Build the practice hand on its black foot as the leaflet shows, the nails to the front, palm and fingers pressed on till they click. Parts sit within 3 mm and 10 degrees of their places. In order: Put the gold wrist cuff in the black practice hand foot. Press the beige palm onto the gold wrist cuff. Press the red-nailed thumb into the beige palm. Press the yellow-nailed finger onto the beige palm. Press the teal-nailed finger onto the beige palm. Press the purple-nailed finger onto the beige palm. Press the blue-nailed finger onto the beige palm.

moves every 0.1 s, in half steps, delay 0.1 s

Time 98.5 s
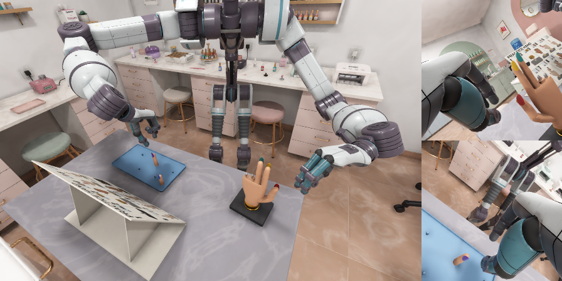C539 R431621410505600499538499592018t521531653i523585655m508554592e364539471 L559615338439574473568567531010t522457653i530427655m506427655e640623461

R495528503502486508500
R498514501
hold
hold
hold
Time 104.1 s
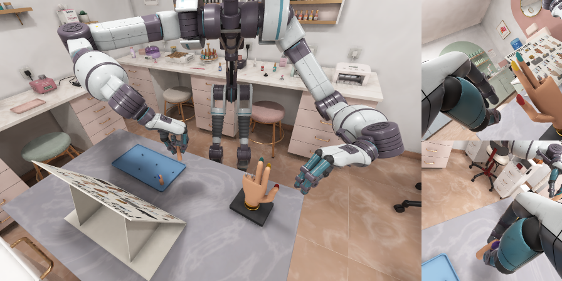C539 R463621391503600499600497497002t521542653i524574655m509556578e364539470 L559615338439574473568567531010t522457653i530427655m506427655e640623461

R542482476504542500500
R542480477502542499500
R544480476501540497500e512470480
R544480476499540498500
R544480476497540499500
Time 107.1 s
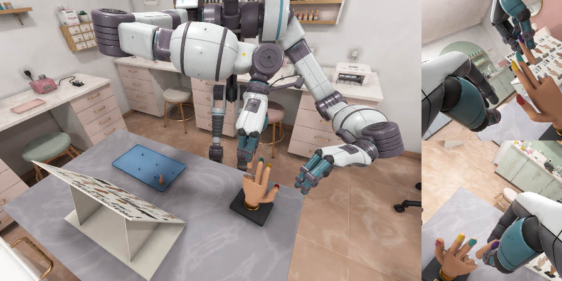C539 R524598356497600494448494415003t522542653i524574655m509556578e429525413 L559615338439575473568567531010t522457653i530427655m506427655e640623461

R503518498
hold
hold
hold
R503510496502498499500
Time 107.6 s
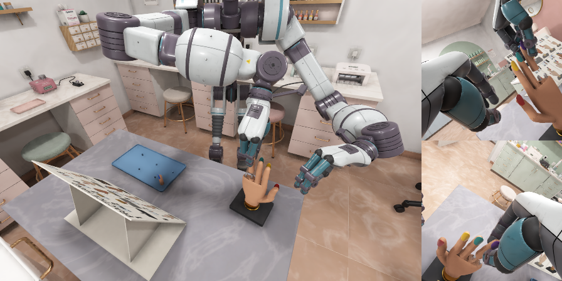C539 R525601355497600494446493416003t522542653i524574655m509556578e432527412 L559615338439574473568567531010t522457653i530427655m506427655e640623461

R503518494503496498500
R502522495503496498500
R501518497502498499500
R502516499
R503512501
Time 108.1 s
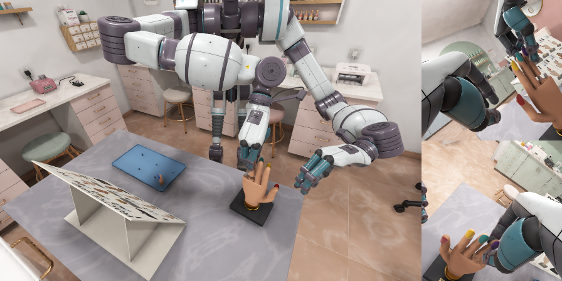C539 R525606354498600496447495415003t522542653i524574655m509556578e432530412 L559615338439574473568567531010t522457653i530427655m506427655e640623461

R500508500
hold
hold
hold
R500506500t501511497i502489497
R500512500t501512496i502487496
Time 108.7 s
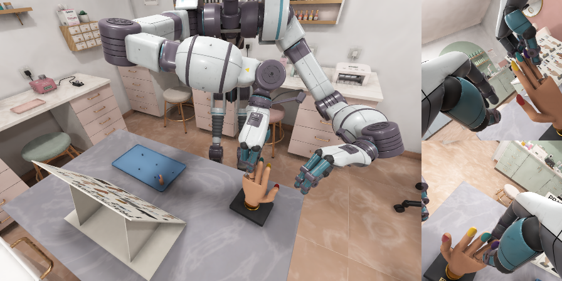C539 R525607354498600496448495415003t522542653i524574655m509556578e432531412 L559615338439574473568567531010t522457653i530427655m506427655e640623461

R500516500t501513496
R500512500t502513496i502486495
hold
hold
R500502500
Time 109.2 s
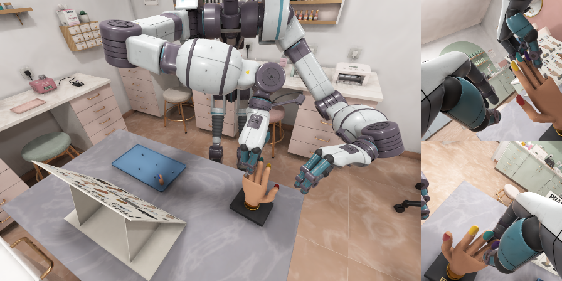C539 R526609354498600495447495415002t521543653i524574654m509556578e432532412 L559615338439574473568567531010t522457653i530427655m506427655e640623461

R500498500e500492500
hold
hold
hold
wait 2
Rt502510497i502490497
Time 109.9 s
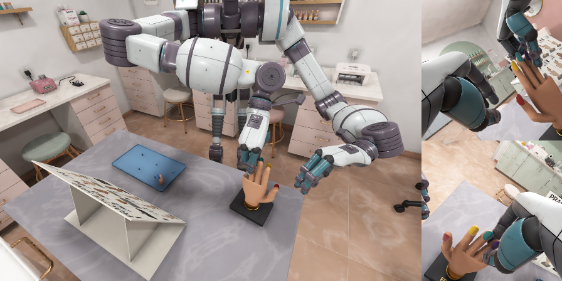C539 R526608354498600496447495415002t521542653i524574655m509556578e432531412 L559615338439574473568567531010t522457653i530427655m506427655e640623461

R501502502t500503499i500497499
Rt500499500i500501500
R500504500
Rt500499500
R498502501t500499500i500500499
Rt500497500i499503500
R500500500t500492500i499507500m500498503
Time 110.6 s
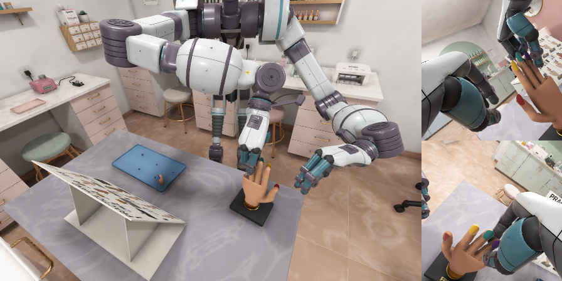C539 R525609355498600496448495415005t521541653i524576654m509556578e432532412 L559615338439574473568567531010t522457653i530427655m506427655e640623461

Rt500493500i499507500m500499505
Ri499504500m500497507
R500488500500498500500m500500509
R500466500500494500500t501498500i500502500
R496440500500486500500m500501503e482460508
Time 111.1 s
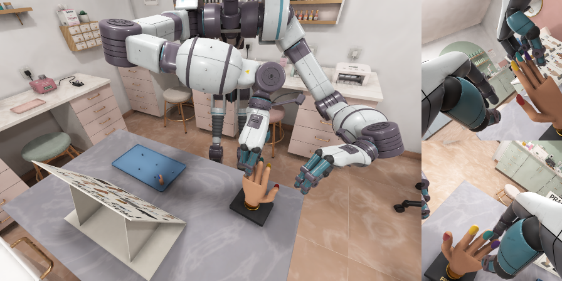C539 R526608354498600496448495415015t521533653i523583655m509553588e432532412 L559615338439574473568567531010t522457653i530427655m506427655e640623461

R492426502499474503500m500500503e468446516
R482438508497464504500m500500503
R468472513497458504500
R454506517497458504500
R452518516497458502500m500501501
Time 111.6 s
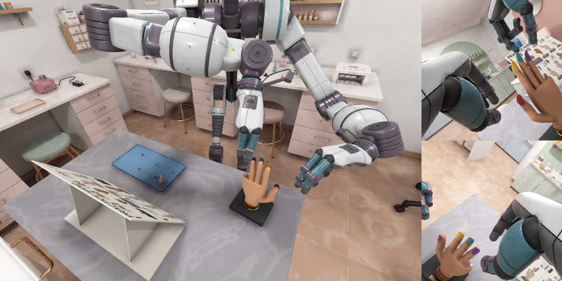C539 R521595356496600493473493404018t522532653i523585654m509554592e422522416 L559615338439574473568567531010t522457653i530427655m506427655e640623461

R452516516497458502500e418502546
R452518518499458503500e419502548
R452516518499458503500e421502551
R452518518498458501500e426508553
R453514515497458502500
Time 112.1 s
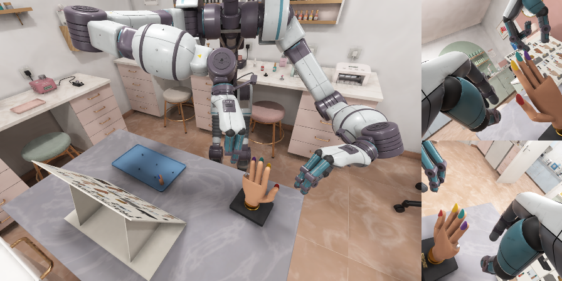C539 R509600360496599490509490401018t522532653i523585654m509554593e403523427 L559615338439574473568567531010t522457653i530427655m506427655e640624461

R453516515497458502500
R453520515499458503500
R453516515498458501500
R453516515498456501500e446492555
R452518516497458504500
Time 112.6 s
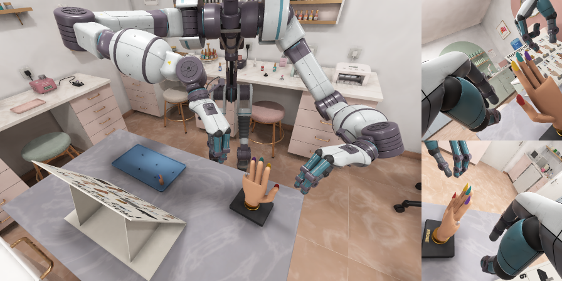C539 R498603363498599486545488411018t522532653i523585654m509554593e386524440 L559615338439574473568567531010t522457653i530427655m506427655e640623461

R452516516497458504500
R450516517499458503500
R450518517499458503500
R450518517499458503500
R451518514499460503500
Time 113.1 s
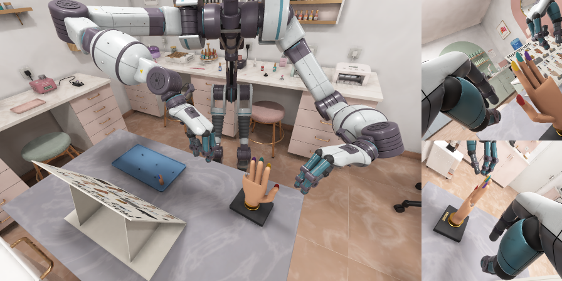C539 R486607368500598483574488434018t522532653i523585654m509554593e376520452 L559615338439574473568567531010t522457653i530427655m506427655e640623461

R454516512499462503500
R456516511499464503500e477516529
R456516511499464503500e468556534
R453518515499462503500
R452518516499460503500
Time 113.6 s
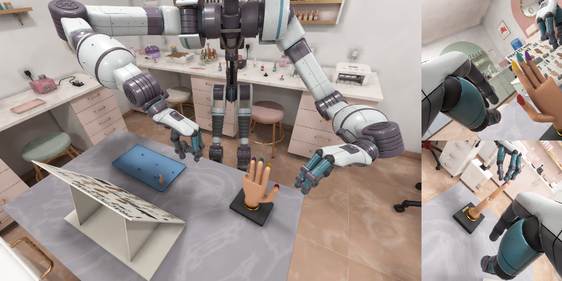C539 R475611371504598481592489462018t522532653i523585654m509554593e371520460 L559615338439574473568567531010t522457653i530427655m506427655e640623461

R452516513499458503500
R455516514500458504500
R455518514498458505500
R455518514498458505500e497526504
R453518515498456505500e498520501
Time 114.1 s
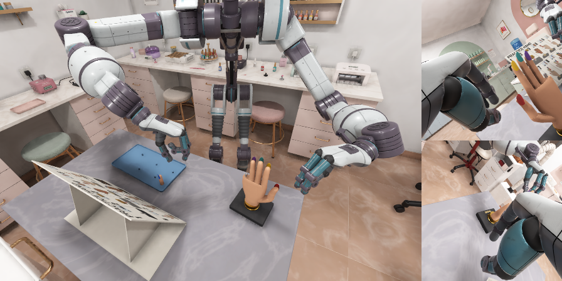C539 R463615375508598480600492497018t522532653i523585654m509554593e366534467 L559615338439574473568567531010t522457653i530427655m506427655e640623461

R455516514498456505500e503514494
R453518515500458504500e503514494
R454516512500458504500e505510493
R452518513498458505500e506510490
R452518513498458505500e506506490
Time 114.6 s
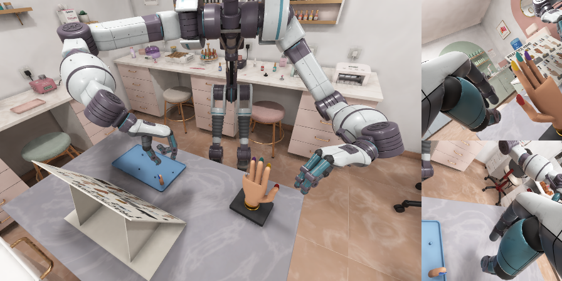C539 R452619379512598482594494534018t522532653i523585654m509554593e366538467 L559615338439574473568567531010t522457653i530427655m506427655e640623461

R453520515499458507500e506506490
R457526513499458507500e511508482
R465536511498462505500e513510479
R478544506500470504500
R489544501500478504500
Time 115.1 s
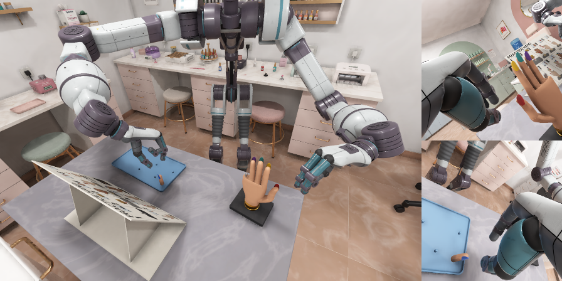C539 R442625382516597483577498564018t522532653i523585654m509554593e367541465 L559615338439574473568567531010t522457653i530427655m506427655e640623461

R497528499500488504500
hold
R501500502
hold
hold
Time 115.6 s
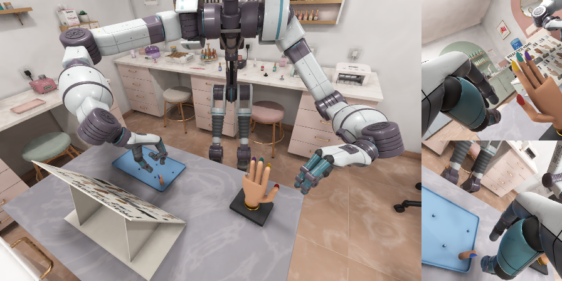C539 R441630382515598485572500569018t522532653i523585654m509554593e369543462 L559615338439574473568567531010t522457653i530427655m506427655e640623461

R500522500
R500546500500502500500
R501570502e509526491
R501576502500502500500e509526488
R501570502e510524490
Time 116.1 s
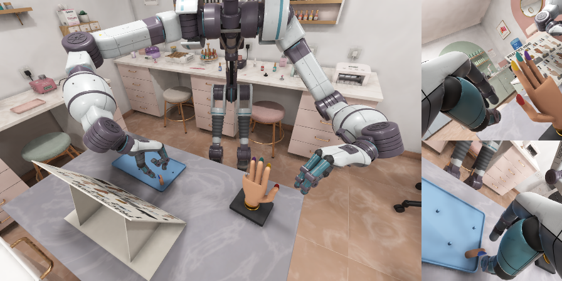C539 R441640382515598485573500569018t522532653i523585654m509554593e370546461 L559615338439574473568567531010t522457653i530427655m506427655e640623461

R499554503
R499524498
hold
R501502502
hold
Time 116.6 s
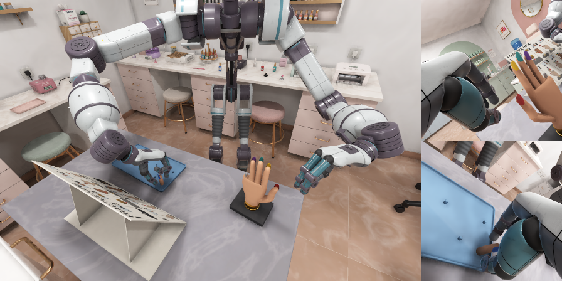C539 R441649382515598485573500569018t522532653i523585654m509554593e372551459 L559615338439574473568567531010t522457653i530427655m506427655e640623461

hold
R503508498t500502500i500498500
R506514499t499506500i500494500
Rt500509500i501491500
Rt500510500i501490500
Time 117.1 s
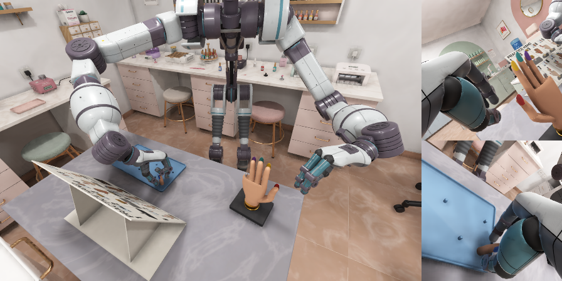C539 R442651382515598485573500568012t521536653i523581655m509554593e372551459 L559615338439574473568567531010t522457653i530427655m506427655e640623461

Rt501500500i500499500
Rt500503499i500497499m500500498
Rt500506498i501494498m500499496
Rt500506499i501494499
Rt501508498i501493498m500500496
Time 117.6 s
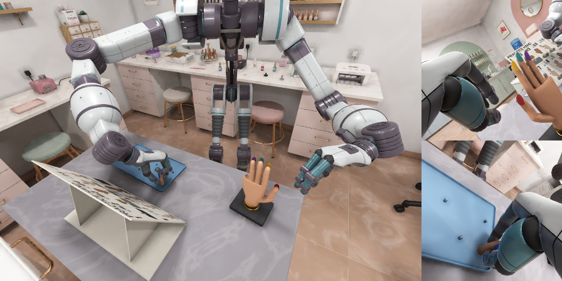C539 R442651382515598485573500568003t522541652i524573654m509554590e372552459 L559615338439574473568567531010t522457653i530427655m506427655e640623461

R500498500t501508498m500500496
R500484500t501509498i501493498m500500496
R500470500m500500496
R500462500m500500496
R500468500i501492498m500500496e495480503
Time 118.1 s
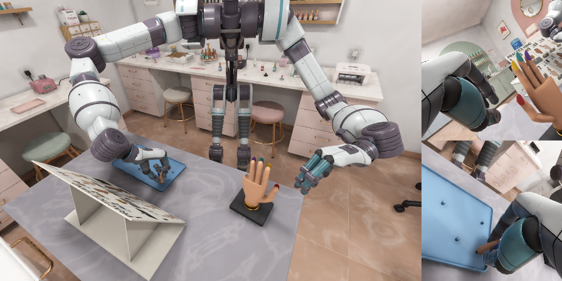C539 R442647382515598485573500568001t522542653i524573654m509554584e372551459 L559615338439574473568567531010t522457653i530427655m506427655e640623461

R500480500m500500496
hold
Rt501509498i502491498m500501498
hold
hold
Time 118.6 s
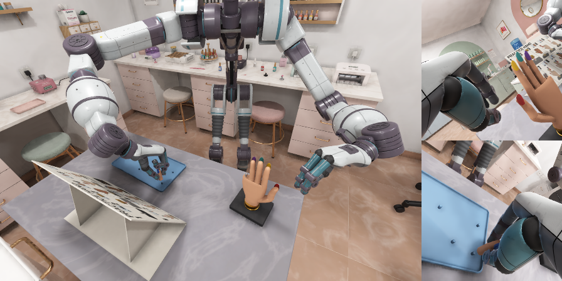C539 R442643382515598485573500568002t522542653i524573655m509555579e371548460 L559615338439574473568567531010t522457653i530427655m506427655e640623461

R504482500500506500500
R511468496500512500500
R523464492499524498500
R534474490499534498500
R541478491499540498500e488488516
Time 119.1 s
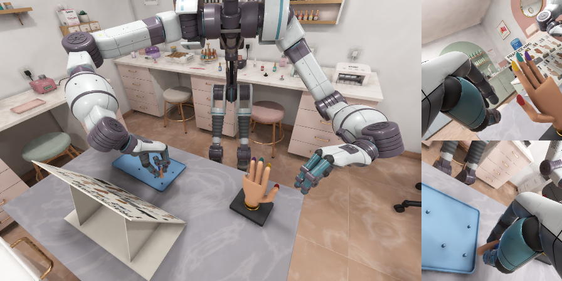C539 R445638381513598483580500560002t521542653i525573655m509555579e370546461 L559615338439574473568567531010t522457653i530427655m506427655e640623461

R542478488498542497500e488484516
R540480489498542497500e489486518
R538480490498542497500e489486518
R538480490498542497500e492484514
R540482489498544497500e492482511
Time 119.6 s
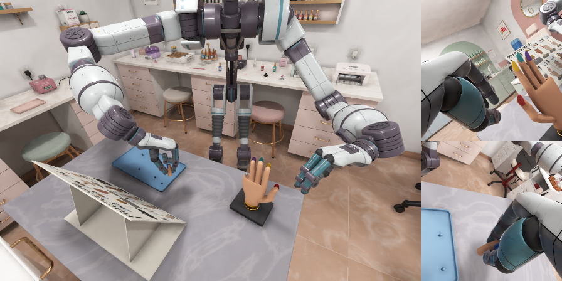C539 R455633378507598479596499527002t521543653i525573655m509555579e367543465 L559615338439574473568567531010t522457653i530427655m506427655e640623461

R540480489498544497500e495478507
R540480489498542497500e497472502
R538480490498542497500
R540480489496542497500
R539478487496542497500t503509498
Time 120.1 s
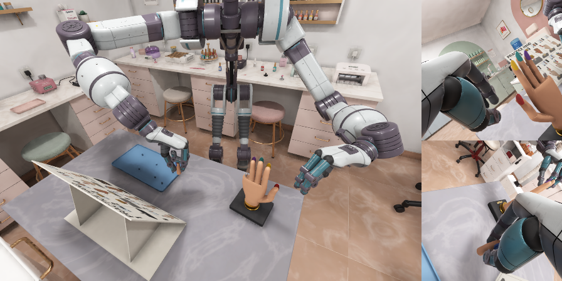C539 R464628376500597478599497490002t521543653i525573655m509555579e367537465 L559615338439574473568567531010t522457653i530427655m506427655e640624461

R538482490498540497500
R538482490499540498500e513472481
R539482492499538498500e510496485
R540480489499540498500
R540480489499540498500
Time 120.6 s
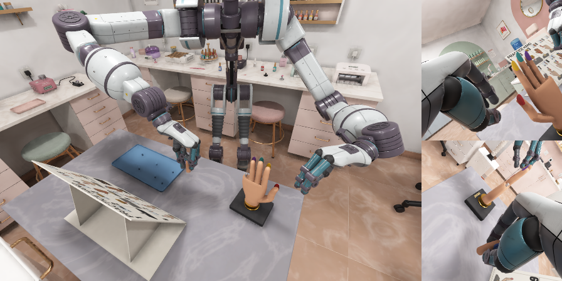C539 R473624373494597478590496457002t522542653i525573655m509555579e370529460 L559615338439574473568567531010t522457653i530427655m506427655e640623461

R542480488497542499500
R542478485497542499500
R542478485496544497500
R542478485496544497500e530524460
R543480487497544499500e537516452
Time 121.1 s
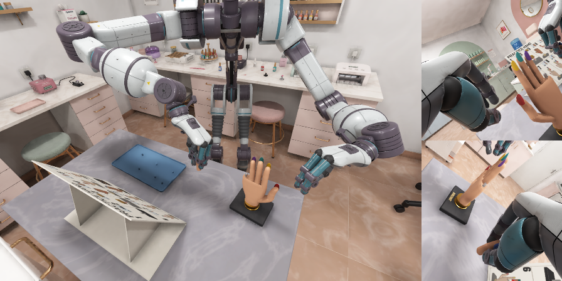C539 R483618370488597481568494427002t522543653i525573655m509555579e374536454 L559615338439574473568567531010t522457653i530427655m506427655e640623461

R542478485497542499500e543510446
R542480488500542500500
R541482486500542500500
R541480486500544500500
R539482487498544501500
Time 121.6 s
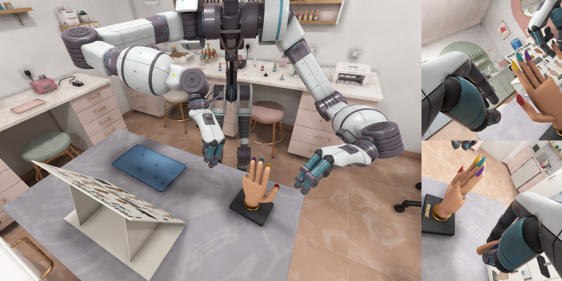C539 R493613367483598486537493407002t522543653i525573655m509555579e384539442 L559615338439574473568567531010t522457653i530427655m506427655e640624461

R539480487498542501500e566500442
R537482488500542500500e572496444
R537482488500544500500e573496445
R538484490500544500500e575502446
R539484487501542502500e580488446
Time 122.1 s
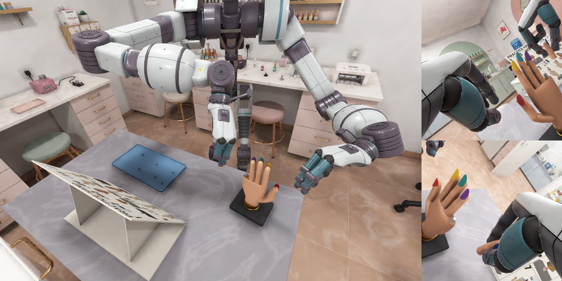C539 R502608364481598492500492400002t522542653i525573655m509555579e400540428 L559615338439574473568567531010t522457653i530427655m506427655e640623461

R539482487501542502500e582482450
R538480486500544500500e582488454
R537480488500544500500e580500459
R537482488501542502500e584500462
R539480487501542502500e585474464
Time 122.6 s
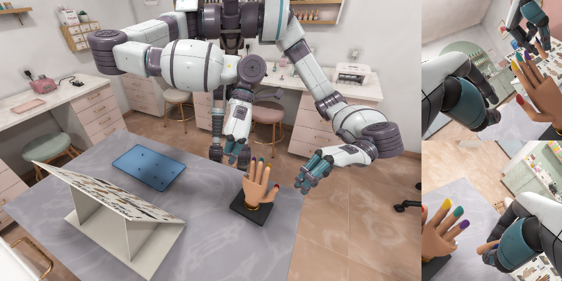C539 R512604361481598499464492407002t522542653i525573655m509555579e419539417 L559615338439575473568567531010t522457653i530427655m506427655e640623461

R539488487500542500500e585458468
R539496487500540500500e583456472
R529514491500528500500e567466481
R516534496501516502500e542488488
R503532498e516502496
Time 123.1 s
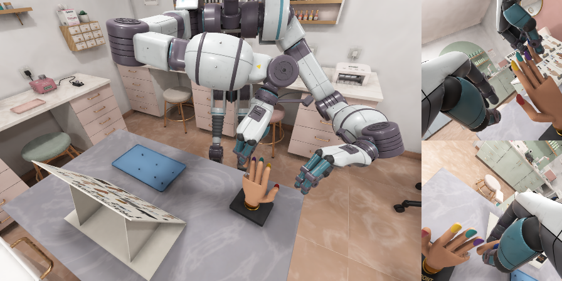C539 R521604358482598505437492423002t522542653i525573655m509555579e438531410 L559615338439574473568567531010t522457653i530427655m506427655e640623461

hold
hold
hold
hold
R500502500
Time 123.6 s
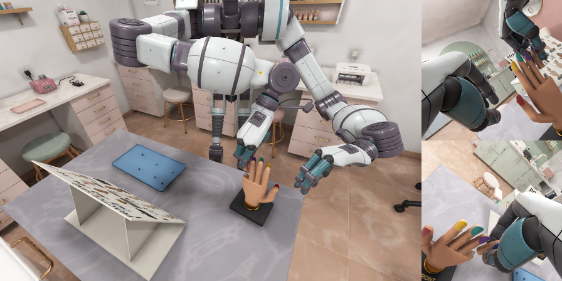C539 R521607358481598505436492423002t522542653i525573655m509555579e441531409 L559615338439574473568567531010t522457653i530427655m506427655e640623461

hold
hold
hold
R502508499499504498500
R505516497499506498500
R505522497500506500500
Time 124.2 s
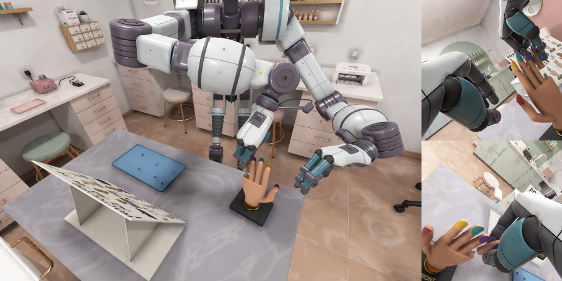C539 R521607358482598505436492424002t522542653i525573655m509555579e441532409 L559615338439574473568567531010t522457653i530427655m506427655e640623461

R503518496
R500516500
R500512500
R500508500
Rt503509497i500491497
